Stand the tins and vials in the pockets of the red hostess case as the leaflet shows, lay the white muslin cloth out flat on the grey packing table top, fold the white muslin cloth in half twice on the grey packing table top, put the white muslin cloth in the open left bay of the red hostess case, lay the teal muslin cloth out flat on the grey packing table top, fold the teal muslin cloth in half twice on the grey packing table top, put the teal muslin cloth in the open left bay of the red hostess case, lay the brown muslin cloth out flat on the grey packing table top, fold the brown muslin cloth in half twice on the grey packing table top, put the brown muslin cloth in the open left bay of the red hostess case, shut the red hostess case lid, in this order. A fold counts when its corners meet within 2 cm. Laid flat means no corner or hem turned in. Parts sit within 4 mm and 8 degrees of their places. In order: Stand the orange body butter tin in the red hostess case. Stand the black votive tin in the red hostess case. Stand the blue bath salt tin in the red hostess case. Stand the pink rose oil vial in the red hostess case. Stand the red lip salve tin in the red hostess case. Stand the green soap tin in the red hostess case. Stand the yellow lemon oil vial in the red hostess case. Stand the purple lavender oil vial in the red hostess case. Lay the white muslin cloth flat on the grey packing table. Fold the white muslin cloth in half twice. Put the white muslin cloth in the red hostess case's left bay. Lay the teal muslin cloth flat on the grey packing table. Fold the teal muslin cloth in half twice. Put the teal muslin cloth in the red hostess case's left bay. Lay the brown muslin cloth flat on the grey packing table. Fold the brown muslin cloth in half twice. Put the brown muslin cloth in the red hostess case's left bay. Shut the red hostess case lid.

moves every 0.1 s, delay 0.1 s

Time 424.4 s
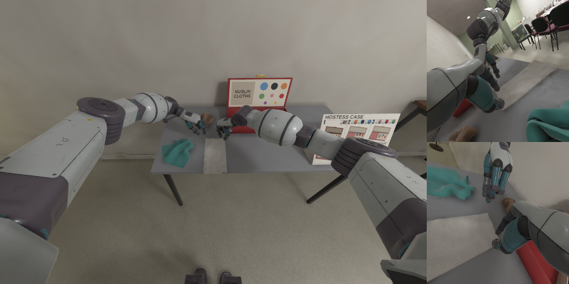C548 R522667414500600500433500574005t522540653i524575655m508555593e620591317 L486662418536593491410538522011t522464654i523419655m509446593e421571338 E500548

L500499501
R500499499500501500500t500497500i500503500 L500499498t500503500i500498500
R501498495500502501500t500493500i499507500e506498498 L500499494499498500500
R503496491501502503500e511498493 L500497490498495500500
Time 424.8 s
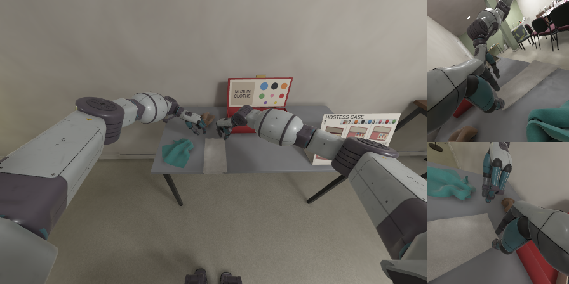C548 R522666413500600500434500575007t522539653i524578655m508555593e620591317 L486662417537593491410538522013t521466654i523418655m509446593e420570338 E500548

R504495488501503504500 L499495485497492500500i499499500
R504493484501505505500 L499492481497489500500
R505494479502506506500 L499494475496488500500
R505495477502506506500 L499496473495487499500
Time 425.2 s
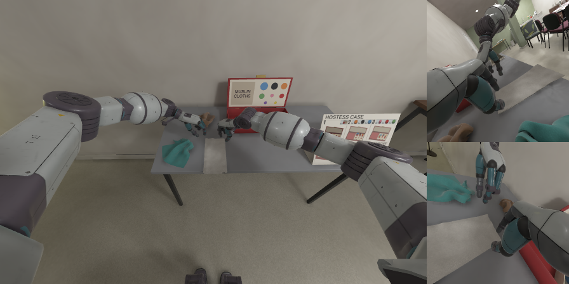C548 R523664408494600502439495579015t521533653i523583655m508555593e626591313 L486660411537593492408538508015t521467653i523417655m509446593e407564335 E500548

R505494478502505506500 L499494474495486499500
R505495479502505507500 L498495473496486498500
R504497478502506507500 L498496473496486498500
R504497478503506507500 L498497474496487498500
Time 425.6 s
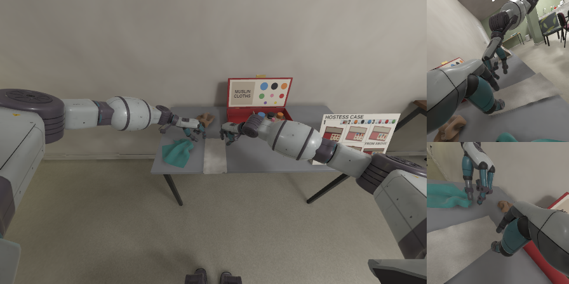C548 R525661398485599506446486583015t521533653i523583655m508555593e634595303 L486658399539592494409538487015t521467653i523417655m509446593e390558327 E500548

R504497478503505506500 L499497475496487497500
R504499478503505506500 L499498474497486497500
R503499479503505507500e513511475 L499499475497486497500
R502499478503506507500e512512474 L499500475497486497500
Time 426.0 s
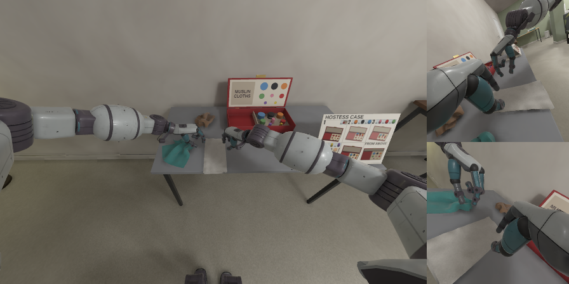C548 R526660389476596512455478587015t521533653i523583655m508555593e641600292 L486657388543590498415540466015t521467654i523417655m509446593e377556318 E500548

R503501478504506506500 L499501475497486497500
R502501478504505506500 L500500476498487497500
R502501478505505506500 L500500476499487496500
R502501478505505506500 L500501477499487496500
